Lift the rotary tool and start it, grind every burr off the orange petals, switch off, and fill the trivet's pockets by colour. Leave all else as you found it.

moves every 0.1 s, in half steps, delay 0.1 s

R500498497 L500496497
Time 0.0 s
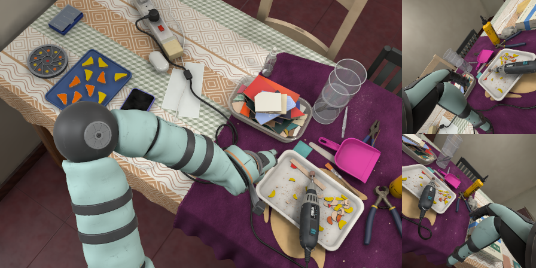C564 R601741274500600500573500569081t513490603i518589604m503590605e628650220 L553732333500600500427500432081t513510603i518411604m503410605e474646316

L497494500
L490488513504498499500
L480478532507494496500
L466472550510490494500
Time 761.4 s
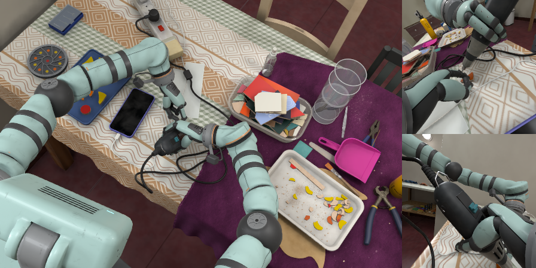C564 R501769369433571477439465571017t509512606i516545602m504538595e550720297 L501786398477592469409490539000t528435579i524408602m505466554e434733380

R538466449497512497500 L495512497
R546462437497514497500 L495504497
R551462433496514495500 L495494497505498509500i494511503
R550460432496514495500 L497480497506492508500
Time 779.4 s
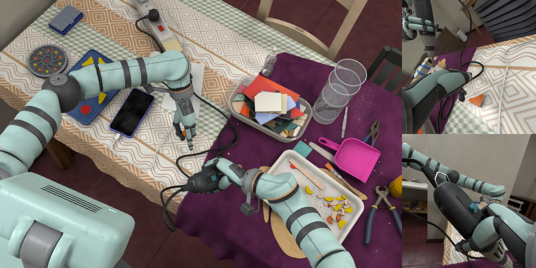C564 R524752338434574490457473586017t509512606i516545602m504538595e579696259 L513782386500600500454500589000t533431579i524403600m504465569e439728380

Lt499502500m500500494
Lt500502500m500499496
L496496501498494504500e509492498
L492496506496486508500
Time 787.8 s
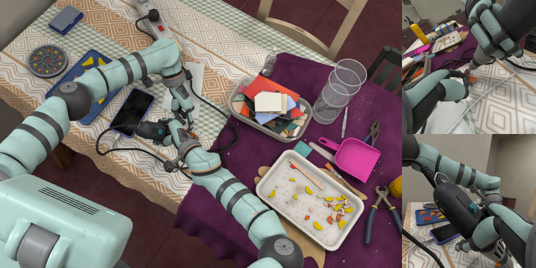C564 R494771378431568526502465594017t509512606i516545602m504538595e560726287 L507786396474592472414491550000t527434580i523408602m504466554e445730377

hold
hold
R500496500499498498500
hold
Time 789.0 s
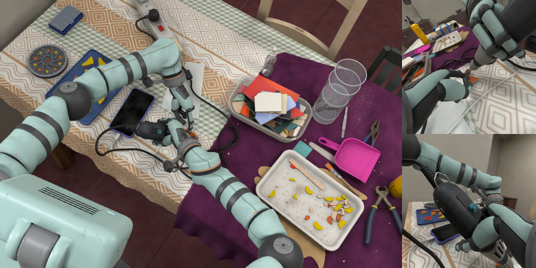C564 R493771378431568526501466594017t509512606i516545602m504538595e560726287 L507786396474592471414491550000t527434580i524409602m504466554e445730377

hold
hold
hold
Li494515504
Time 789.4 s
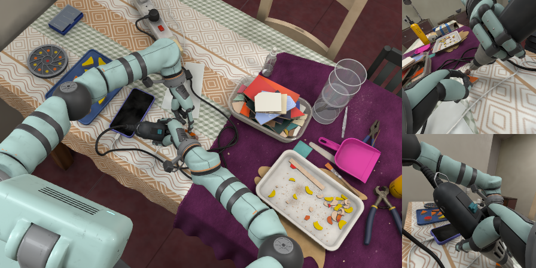C564 R493771378432568526501466594017t509512606i516545602m504538595e560726287 L507786396474592471414491550000t527434580i524409602m504466554e445730377

hold
Li494514504
hold
Li495514503
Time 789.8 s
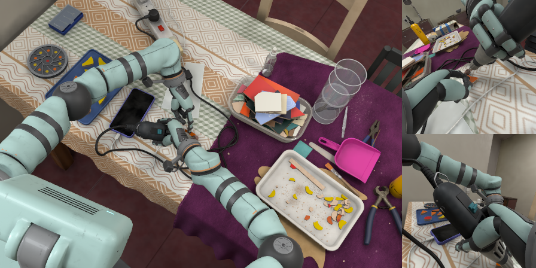C564 R493771378432568526501466594017t509512606i516545602m504538595e560726287 L507786396474592471414491550000t527434580i524409602m504466554e445730377

Li495513503
hold
hold
Li494513503
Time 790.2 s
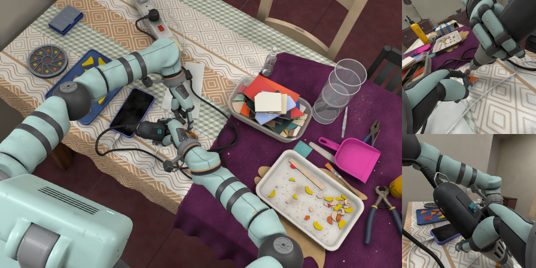C564 R493771378432568526501466594017t509512606i516545602m504538595e560726287 L507786396474592471414491550000t527434580i524409602m504466554e445730377

R503496500
Li494512503
hold
hold
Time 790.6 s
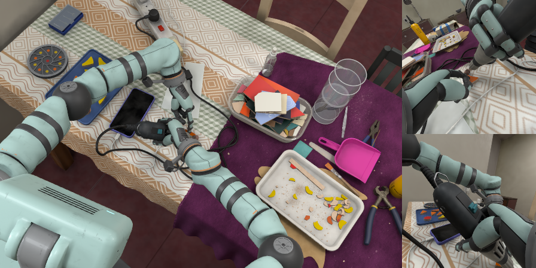C564 R493771378432568526501466594017t509512606i516545602m504538595e560726287 L507786396474592471414491550000t527434580i524409602m504466554e445730377

hold
hold
hold
Li494511503
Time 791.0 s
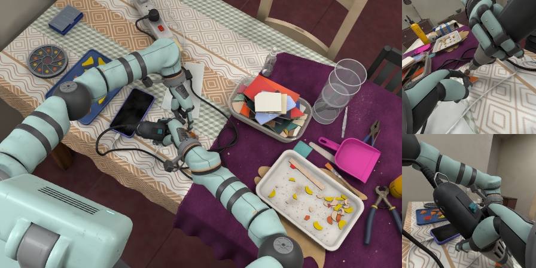C564 R493771378432568526501466594017t509512606i516545602m504538595e560726287 L507786396474592471414491550000t527434580i524409602m504466554e445730377

hold
hold
hold
hold
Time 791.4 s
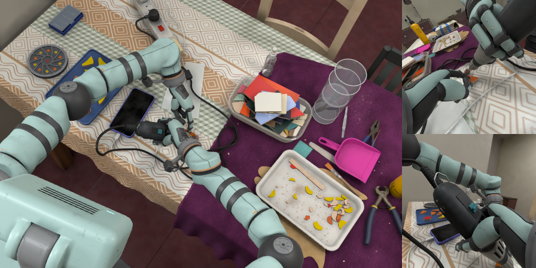C564 R493771378432568526501466594017t509512606i516545602m504538595e560726287 L507786396474592471414491550000t527434580i524408602m504466554e445730377

hold
hold
Li493511503
hold
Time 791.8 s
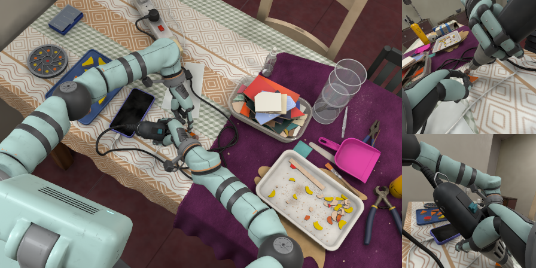C564 R493771378432568526501466594017t509512606i516545602m504538595e560726287 L507786396474592471414491550000t527434580i524408602m504466554e445730377

hold
Li493510502
R503496500500498500500
hold
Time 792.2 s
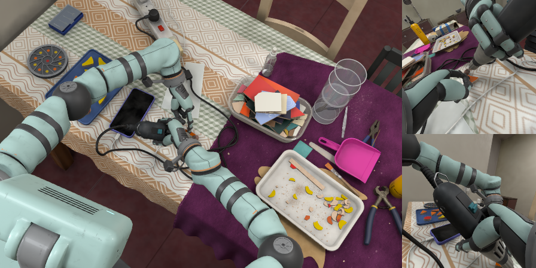C564 R493771378432568526501466594017t509512606i516545602m504538595e560726287 L507786396474592472414491550000t527434580i524408602m504466554e445730377

hold
Li493512503
hold
hold
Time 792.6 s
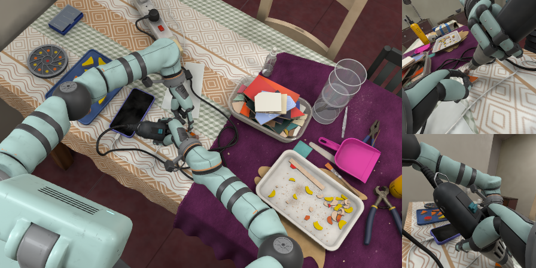C564 R494771378431568525500466594017t509512606i516545602m504538595e560726287 L507786396474592472414491550000t527434580i524408602m504466554e445730377

hold
Li493512504
R500496497500498500500
R502496496500496500500
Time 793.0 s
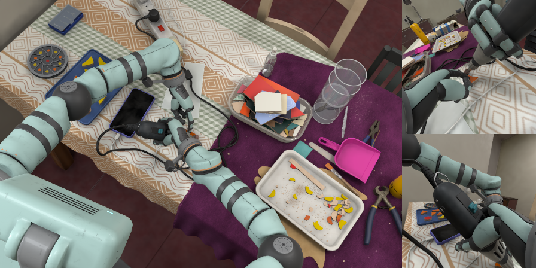C564 R494771378431568525500466594017t509512606i516545602m504538595e560726287 L507786396474592472414491550000t527434580i524408602m504466554e445730377

R503496497500496500500 Li493511503
R503494497500496500500
R502494496500496500500
hold
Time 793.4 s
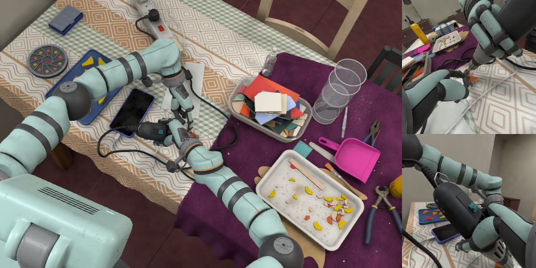C564 R494770378430568523498465594017t509512606i516545602m504538595e560725287 L507786396474592472414491550000t527434580i524408602m504466554e445730377

hold
hold
Li494510503
hold
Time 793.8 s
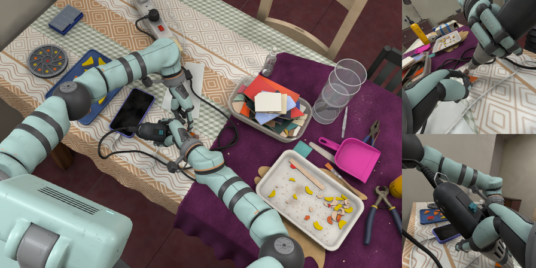C564 R494770377430568523497465594017t509512606i516545602m504538595e560725287 L507786396474592472414491550000t527434580i524408602m504466554e445730377

hold
hold
hold
hold
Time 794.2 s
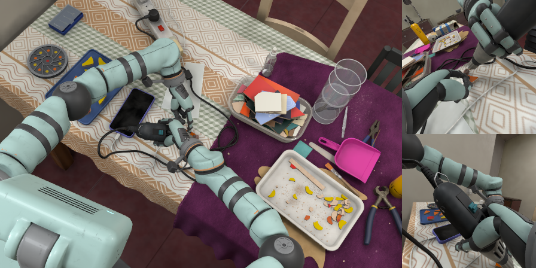C564 R494770378430568523497465594017t509512606i516545602m504538595e560725287 L507786396474592472414491550000t527434580i524408602m504466554e445730377

R503496500
hold
hold
Li493511502
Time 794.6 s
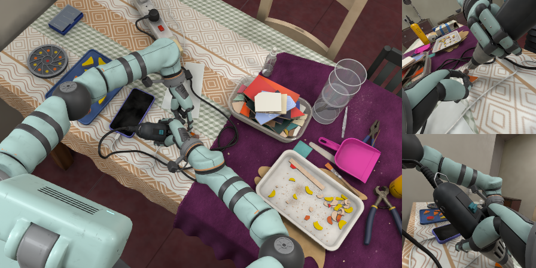C564 R494770378430568523497465594017t509512606i516545602m504538595e560725287 L507786396474592472414491550000t527434580i524408602m504466554e445730377

hold
hold
hold
R500498500499498498500 Li494512503
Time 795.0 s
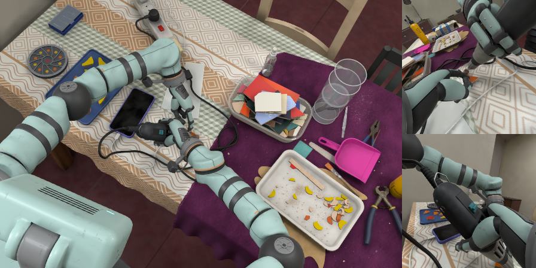C564 R494770378430568523497465594017t509512606i516545602m504538595e560725287 L507786396474592472414491550000t527434580i524408601m504466554e445730377

hold
hold
hold
hold
